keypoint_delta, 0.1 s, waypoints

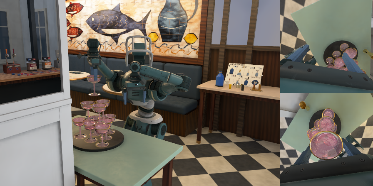R -283 257 1481, 0 100 0, -36 0 93, 94. L -25 381 1375, 0 100 0, -93 0 -37, 110. Base. Camera 1512, 0 23 97, 100 -2 0

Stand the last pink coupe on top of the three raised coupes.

R513534491498500506504501491 L499500501500499499500500498 B500500500
